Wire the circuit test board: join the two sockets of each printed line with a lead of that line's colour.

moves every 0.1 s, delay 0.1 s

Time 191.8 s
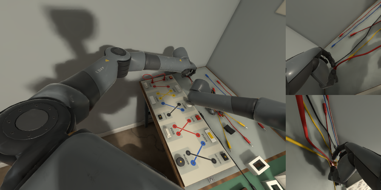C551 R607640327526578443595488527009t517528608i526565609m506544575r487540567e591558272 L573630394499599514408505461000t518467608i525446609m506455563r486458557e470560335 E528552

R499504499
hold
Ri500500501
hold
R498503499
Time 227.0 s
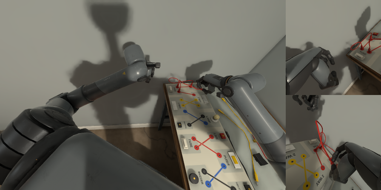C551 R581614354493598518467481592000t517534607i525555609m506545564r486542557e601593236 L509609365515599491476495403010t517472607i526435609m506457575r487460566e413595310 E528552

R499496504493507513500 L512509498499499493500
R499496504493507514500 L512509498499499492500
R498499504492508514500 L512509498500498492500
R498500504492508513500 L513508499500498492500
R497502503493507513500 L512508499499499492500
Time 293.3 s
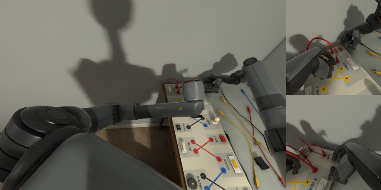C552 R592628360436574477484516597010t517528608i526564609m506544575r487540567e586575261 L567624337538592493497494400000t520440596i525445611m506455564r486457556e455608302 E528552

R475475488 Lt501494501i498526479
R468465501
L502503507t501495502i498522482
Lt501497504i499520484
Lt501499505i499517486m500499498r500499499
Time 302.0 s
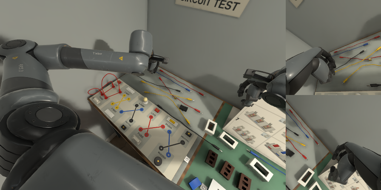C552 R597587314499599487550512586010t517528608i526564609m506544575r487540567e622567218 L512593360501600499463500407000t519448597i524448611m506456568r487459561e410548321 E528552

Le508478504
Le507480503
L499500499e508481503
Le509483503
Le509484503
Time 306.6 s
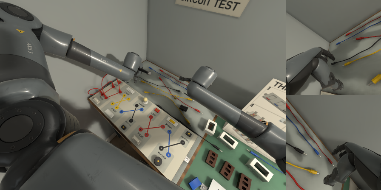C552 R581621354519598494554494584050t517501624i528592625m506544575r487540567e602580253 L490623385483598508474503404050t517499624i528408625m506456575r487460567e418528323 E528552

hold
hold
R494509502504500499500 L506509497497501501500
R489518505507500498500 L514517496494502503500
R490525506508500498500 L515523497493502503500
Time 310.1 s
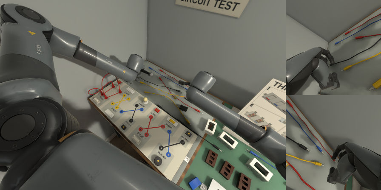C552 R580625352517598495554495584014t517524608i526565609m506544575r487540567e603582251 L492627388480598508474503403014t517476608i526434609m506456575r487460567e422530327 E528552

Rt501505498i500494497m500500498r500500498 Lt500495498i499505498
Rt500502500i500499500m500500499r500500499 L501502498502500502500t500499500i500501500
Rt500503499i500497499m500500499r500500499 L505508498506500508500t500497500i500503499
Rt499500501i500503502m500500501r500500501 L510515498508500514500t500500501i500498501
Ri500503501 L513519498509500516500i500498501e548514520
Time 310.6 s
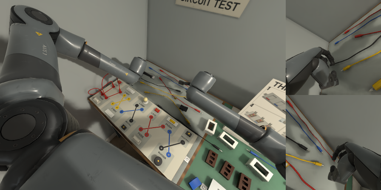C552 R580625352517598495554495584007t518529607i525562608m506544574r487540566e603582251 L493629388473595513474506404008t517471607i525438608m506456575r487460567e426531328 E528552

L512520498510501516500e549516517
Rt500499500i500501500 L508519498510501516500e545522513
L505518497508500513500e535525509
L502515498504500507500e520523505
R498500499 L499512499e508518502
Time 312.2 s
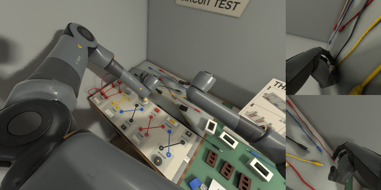C552 R580625352517598495554495584010t517528608i526565609m506544575r487540567e603582251 L498641388448581528471514405004t517468608i525438609m506456575r487460567e446543336 E528552

Lt500498500i499505500
L498503497500500500500t500497500i499505500
Lt500497500i499505500
R499500499 Lt500500499i500501499
Lt501496497i500504497m500500499r500500499
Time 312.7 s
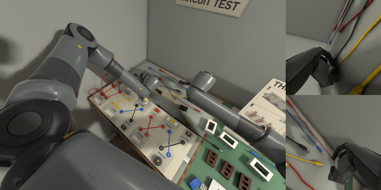C552 R580625352517598495554495584010t517528608i526565609m506544575r487540567e603582251 L498641388449581529471515405000t517465608i525443609m506456575r487460567e446544336 E528552

Lt502492495i500508495m500500497r500500497
Lt502490495i499510495
Lm500500497r500500497
Lm500500497r500500497
Lm500500497r500500497
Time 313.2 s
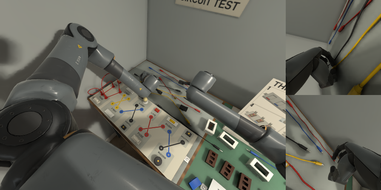C552 R580625352517598495554495584010t517528608i526565609m506544575r487540567e603582251 L498641388449581528471515405000t517465607i525443608m506456571r487460563e446544336 E528552

Lm500500497r500500497
L498499498498501498500
L498491498496502495500m500500497r500499497
L498482499494502491500t502492497i499509495m500500497
L498478498492502488500t502495498i500506496m500500497r500499498
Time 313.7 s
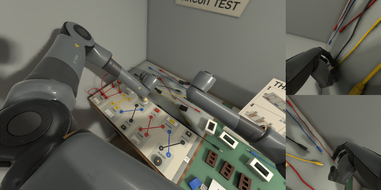C552 R580625352517598495554495584010t517528608i526565609m506544575r487540567e603582251 L498639388452583527470513405000t516465607i525444609m506456567r487459559e443542335 E528552

L499479497491502486500t502496498i500505497m500499498r500499499
L501482497492500485500m500499498r500499499e481488493
L502487497493498486500r500499499e488492495
L502492498495497488500e493496497
L501497497497497492500
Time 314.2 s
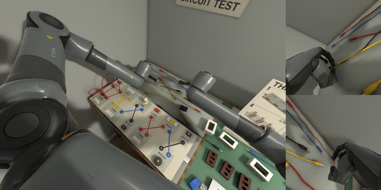C552 R580625352517598495554495584010t517528608i526565609m506544575r487540567e603582251 L499630387475596514472507404000t517465607i525444609m506455563r486458557e429535330 E528552

L500499498498498496500
hold
hold
hold
R496504501497499493500
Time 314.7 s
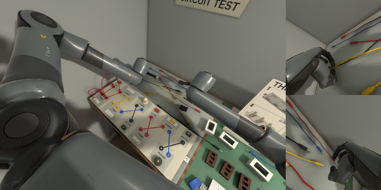C552 R580625352517598495554495584010t517528608i526565609m506544575r487540567e603582251 L500629386482598510475505403000t517465607i525444609m506455563r486457556e427534329 E528552

R491509504495497486500
R488512505495497483500
R488514506495497483500
R488515505494497483500 L498500499
R489515503494497483500
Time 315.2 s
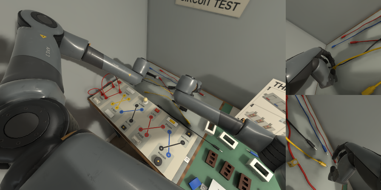C552 R576631355543590488548489587010t517528608i526565609m506544575r487540567e595582260 L500629386482598510475505403000t517465607i525444609m506455563r486457556e427534329 E528552

R492515502495497483500e474498520 L500500498
R495514501495498485500
R498512500497499491500
R499511499499499497500
R500510498
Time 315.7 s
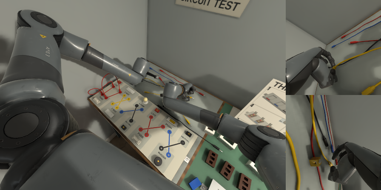C552 R574638356564575483542485590010t517528608i526565609m506544575r487540567e584582268 L500629386482598510475505403000t517465607i525444609m506455563r486457556e427534329 E528552

R500508498
R499505498 L499501499
hold
hold
Lt501496499
R498504498t501503500i500498501
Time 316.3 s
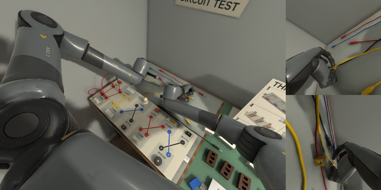C552 R574640357564575483542484590010t517528608i526565608m506544575r487540567e583583268 L500629386482598510475505403000t517465607i525444609m506455563r486457556e427534330 E528552

R498503498t500505500i499496501
R498502498 L498501500
Ri500495500
Rt500501500i499494499 L499500499
Rt500501500i499494499
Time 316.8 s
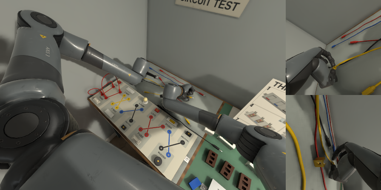C552 R574639357564575483542484590004t517533608i525562610m506544575r487540567e583583268 L499629386482598510475505403000t517465608i525444609m506455563r486457556e427534329 E528552

Rt500502500i499495500
R500502497t500503500i499495500
Rt500503500i499495500 L500501499
Rt501500499i500499499
Rt501503497i500496497m500500498r500500499
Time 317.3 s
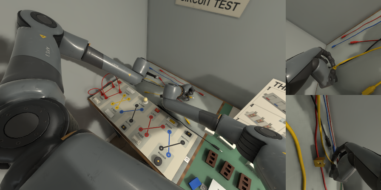C552 R574639357564575483542485590000t517535608i525556609m506544575r487540567e583583268 L500629386482598510475505403000t517465608i525444609m506455563r486457556e427534329 E528552

Rt502508496i500493495m500500497r500500497
Rt501510496i499491495m500500497
R500501497500500501500m500500497r500500497
R500492497503501504500i499490495m500500497r500500497
R499481498506501507500t502510495m500500497r500500497 L499498499
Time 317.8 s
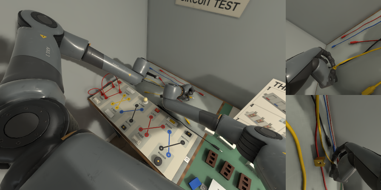C552 R574639356563576483542485590000t517535607i525556609m506544572r487540564e583583267 L500629386482598510475505403000t517465608i525444609m506455563r486457556e427534329 E528552

R498469500509502511500t502507497i499492496m500500497r500500497 L500489498499499497500
R495462502510503513500t502504498i500495497m500500497r500500497e514490496 L502478498498498494500
R493460503511503514500m500500497e512489498 L503472499496498492500
R491461505511503515500m500500497r500501498 L505469501496498491500
R489464506510504515500m500500497r500501498 L508468502496498490500
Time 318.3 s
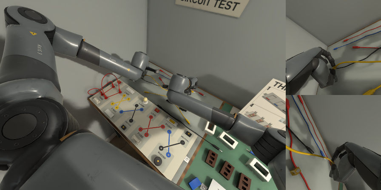C552 R571623358546589495549480585000t517535607i525556609m506544567r487540559e592580264 L501621386489599506477504403000t517465608i525444609m506455563r486457556e423531327 E528552

R487465508509504515500m500501498 L509468503496498490500
R485467508509505515500r500501499 L510470504496498490500
R485469508509505515500 L511472505496498490500
R486471507509506515500e495496506 L512474506496499489500e509493503
R486474507509506515500e494496507 L511477507496499489500
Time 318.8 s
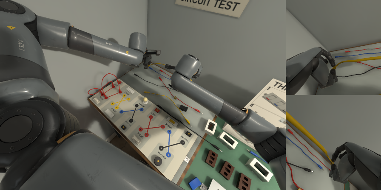C552 R563604363518598509561482577000t517534607i525556609m506545564r487542557e592579264 L507604389508600499481500402000t517465608i525444609m506455563r486457556e419526323 E528552

R486477507508506515500 L511480507496498489500
R487481506508507515500 L509484507496498489500
R488484505508507515500 L508487507496499488500
R489487504508507515500 L507490507496499488500
R492490503508508514500 L506493505496499488500
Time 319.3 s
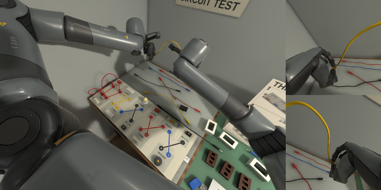C552 R555592367491597524574491566000t517534607i525556609m506545564r487542557e589580266 L514593393529595491484496401000t517465608i525444609m506455563r486457556e418524322 E528552

R494494501507508513500 L504496503496499488500
R496497500505507510500 L502498502496499489500
R498499499504505507500 L500499501497499491500
hold
hold
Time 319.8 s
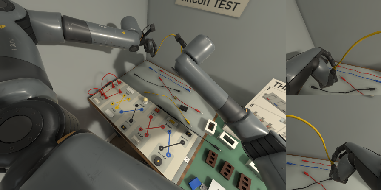C552 R552588369474589537583501556000t517534607i525556609m506545564r487542557e587584265 L517590396549586485484492402000t517465608i525444609m506455563r486457556e417525322 E528552

L500500498500500500500
L500501498
B499500500
B491500498
B476500495
B461500491
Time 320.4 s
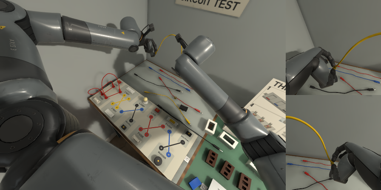C552 R552588369474589537583502555000t517534607i525556609m506545564r487542557e586584264 L517591395549586485484491402000t517465608i525444609m506455563r486457556e416525320 E528552

B452501489
B449501488
B452500489
B462500493
B477500495
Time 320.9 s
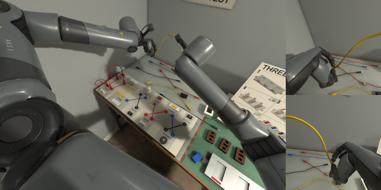C552 R552587368474589538583501555000t517534607i525556609m506545564r487542557e587585265 L516589395550586486484493402000t517465608i525444609m506455563r486457556e416526322 E528552

L505511510 B491500500
B494500512
B488500529
R500497492 L501495491 B480499548
L498492485 B474499565
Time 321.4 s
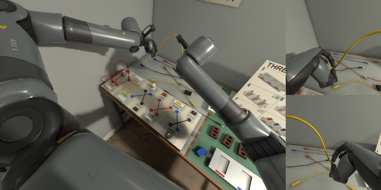C553 R554590367474590536583502555000t517534607i525556609m506545564r487542557e589585259 L518593394549586484484490402000t517465608i525444609m506455563r486457556e419526317 E528552

L486497488501499499500 B473498570
R483497495 B475499565
R493500499 B478499558
Rt501505498i500495497r500501500 Li499506496 B483499544
R521511512t501506498i499494496 Lt501495498i499507495 B491500526
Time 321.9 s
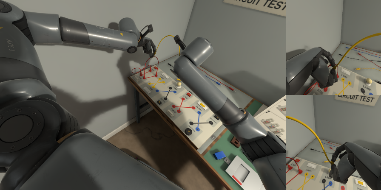C551 R553586371475589538583499556000t517534607i525556609m506545564r487542557e593586269 L518589397551585486484493401000t517465608i525444609m506455563r486457556e423527326 E528552

Rt501507497i499493495 L517512512
R504504506t501505498i500495497 L505505506t501497499i499505497
hold
L495496495
hold
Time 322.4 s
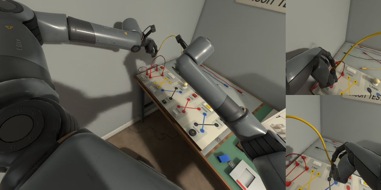C551 R554589372474589537583501555000t517534608i525555609m506545564r486543557e588585268 L519592399549586485485491402000t517465608i525444609m506455563r486457556e421527326 E528552

hold
hold
hold
hold
hold
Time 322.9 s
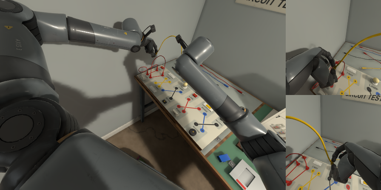C551 R554589372474589537583501555000t517534608i525555609m506545564r486543557e588585268 L519591399549586485485491402000t517465608i525444609m506455563r486457556e421527326 E528552

hold
hold
R501504497503501503500 L501494496498502497500
R503508490506502505500 L502488489496504493500
R505520477509502507500 L506494478495505491500
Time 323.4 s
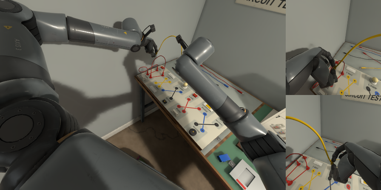C551 R554589372473588539584502555000t517534608i525555609m506545564r486543557e588586267 L519590398551585483483491402000t517465608i525444609m506455563r486457556e420527326 E528552

R506531467512503508500 L509506469495505490500
R504538463512503508500t502506497i500494497 L510519468495504491500
R500541463512502506500t502507497e508532444 L511529472495504491500
R496541467512502505500t502508497i500492496e503526446 L510539478496503492500
R494541471512502505500t502509496i500492495e497522449 L509547482496503492500t501496499i499506497
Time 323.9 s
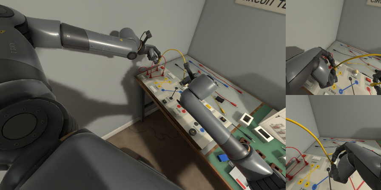C551 R556604357464574557586502552000t517534608i525555609m506545564r486543557e594604243 L524594384562573471473486405000t517465608i525444608m506455563r486457556e416529325 E528552

R493535477512501504500t502511495i499491494e494517456 L508551485496503492500
R493527483511501504500i499490494e492513465 L506551490497502493500t501494498i499507496
R495517490509501503500t502509496i499492495 L503544495498501494500t502493497i500507495
R497510495507500502500t502506497i500495497r500500499 L501535498498501495500t502492496i500508494
R499505498504500501500t502505497 L501519500t502493497i500507495
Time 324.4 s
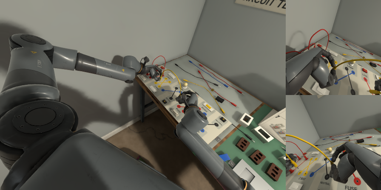C551 R552620345460558572587498550000t517535608i525555609m506545564r486543557e591613221 L528620376570562464467484407000t517466608i525445609m506455563r486457556e417549328 E528552

L501507500t502494498
Rt501505498 L500501500t501496499i499505497
hold
hold
hold
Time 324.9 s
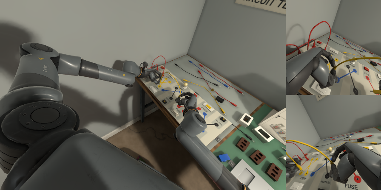C551 R552621345460555573587497549000t517534608i525555609m506545564r486543556e590614219 L528624376571560463466484408000t517466608i525445609m506455563r486457556e417553328 E528552

R500501501 L501501500
R501501501 L502501500
L502501500
hold
hold
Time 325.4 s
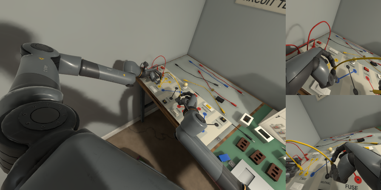C551 R552621345460555573587497549000t517534608i525555609m506545564r486543556e590614219 L529624376571560463466484408000t517466608i525445609m506455563r486457556e418553328 E528552

L501507500
L501513500t501495498i499506496
L500513501
L500510502t501494498i499507496
L500508502
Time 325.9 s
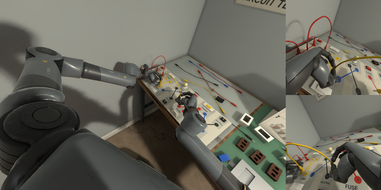C551 R552621345460555573587497549000t517534608i525555609m506545564r486543556e590614219 L529629376571560463466484408000t517466608i525445609m506455563r486457556e418556328 E528552

L499506503
L499505502500500501500
L499503501501500502500
L498502500503500506500
L498501499506500510500
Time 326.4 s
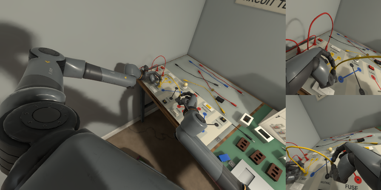C551 R552621345460555573587497549000t517534608i525555609m506545564r486543556e590614219 L528631377569562464466484407000t517466608i525445609m506455563r486457556e419557329 E528552

L499500500508500512500
L499500501507500511500
L500501500504500507500
L500501500
L500501500t502493497
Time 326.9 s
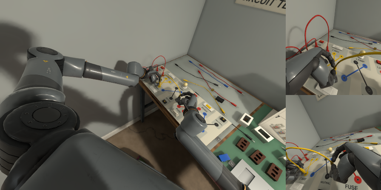C551 R552621345460555573587497549000t517534608i525555609m506545564r486543556e590614219 L527631378558576471469488406000t516466609i525446608m506455563r486457556e419557329 E528552

hold
hold
hold
hold
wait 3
L500503500499500498500t502491496m500500501
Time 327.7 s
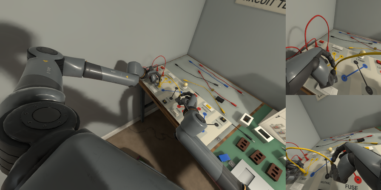C551 R552621345460555573587497549000t517534608i525555609m506545564r486543556e590614219 L527631378558576471469488406000t517466609i525446608m506455563r486457556e419556329 E528552

L501505500498500497500t503487494i499509494r500500501
Rt501506497i500496498 L501506500t503487493i499510493
L500507500t503484492i499512492
L500507500t504482490i499514491
Lt504479488i499516489r500500499
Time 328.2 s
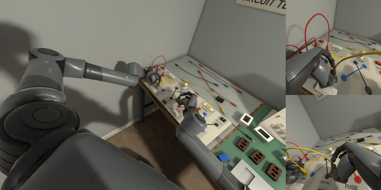C551 R552621345460555573587497549000t516534608i525555609m506545564r486543556e590614219 L528632378560574470468487406000t517466609i525446608m506455564r486457557e420558329 E528552

Lt505477486i499518487
L500504500t505475484i498520485m500500499
Lt506474483i499521484
hold
hold
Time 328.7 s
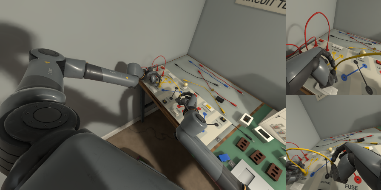C551 R552621345460555573587497549000t516534608i525555609m506545564r486543556e590614219 L528633378560574470468487406000t516466609i525446608m506455563r486457556e419558329 E528552

L500502500t505478486i499517487
L500501500t502491496i500507496
L500500500501500502500t500501500i500499500
L500499500503500504500
L501496499505500508500t500503500i500498500
L502494499507500511500t500503500i500497500
L502494498509500513500t500504500i500494500m500500501r500500501
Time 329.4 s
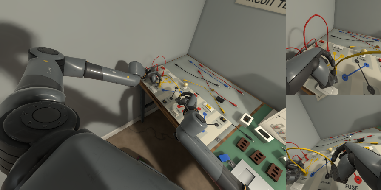C551 R552621345460555573587497549000t516534608i525555609m506545564r486543556e590614219 L528631378553581474469489405002t516468609i525444609m506455563r486457556e420557329 E528552

L501495498509500514500t501502499m500501505r500501505
L502494499508500514500t501500499m500502507
L502495499508500514500m500501508r500501505e512490507
L501495499508501514500m500500506r500501505e511490506
L501496499508501513500t500499500m500499504r500501505e510492505
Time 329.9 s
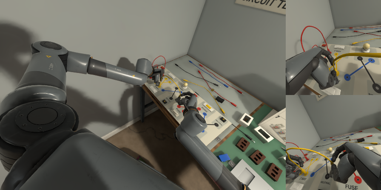C551 R552621345460555573587497549000t516534608i525555609m506545564r486543556e590614219 L527628378530595488471497404005t517470608i525439609m506457571r487459562e424554332 E528552

L501498499505500508500e508495504
Lm500500501
L500501500m500500501
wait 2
L501502500t500497500i500502501
L502504501500500499500t500495499i499504500
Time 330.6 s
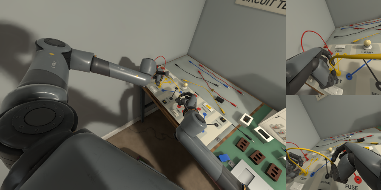C551 R552621345460555573587497549000t516534608i525555609m506545564r486543556e590614219 L527628378520598494471500404005t517469608i525439609m506456575r487459566e427552333 E528552

Lt500495500i499505500
Li499505500
Lt500497500i499505500
L500502499t500497500i499505500
L500503500t500496500i499505500
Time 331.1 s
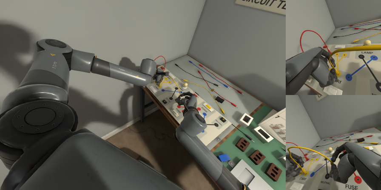C551 R552621345460555573587497549000t516534608i525555609m506545564r486543556e590614219 L528628378521598494471500404000t517463608i525446609m506456575r487459566e427553333 E528552

L500506500t501497498i500504498
L500509500t503486492i499514491m500500498r500500498
L500511500t505477485i499521483m500500497r500500497
L499513499t505473483i498523481m500500497
L499516499m500500497r500500497
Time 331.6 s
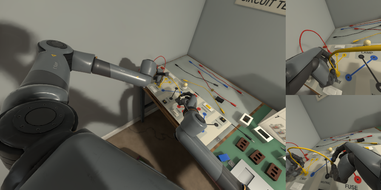C551 R552621345460555574587497549000t516534608i525555609m506545564r486543556e590614219 L528629379522597494471501404000t517464608i524447609m506456573r487459564e428554334 E528552

L499520500t506474483m500500497r500500497
R501503502500500500500 L499522500m500500497
R501503503 Lm500500497r500500497
hold
Lm500500497r500499497
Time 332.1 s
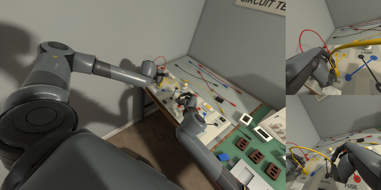C551 R552621346460554574587497549000t516534608i525555609m506545564r486543556e590614220 L529630380523597495471502404000t516464607i524447609m506456568r487459560e428555335 E528552

hold
L498519500t506474484m500500498
L498510500t505481489i499516487m500500501r500500502
L499501499t503494497i500503496m500500506r500501505
L500499500t502504499i501492499r500500507
